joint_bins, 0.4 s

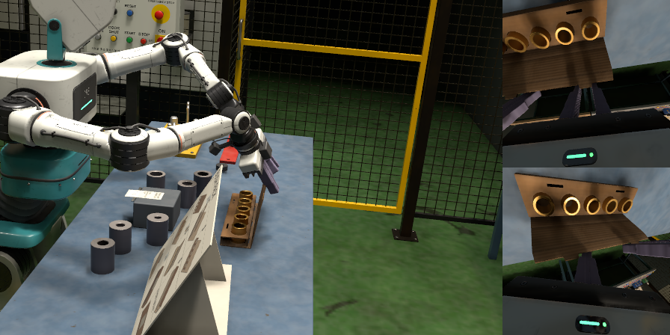R joints 88 22 -83 72 -98 59 -123, 664 -18 136, 43 41 -81, 1 89 45, 0. L joints 108 26 -113 91 66 -59 75, 658 117 147, 65 -1 -76, 1 100 0, 26. Torso joints 366. Base. Camera 672 -1756 825, -4 94 -34, 99 7 8

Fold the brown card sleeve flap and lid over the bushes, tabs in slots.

128 128 128 128 128 128 128 0 128 128 128 129 126 129 129 170 128 128 128 128
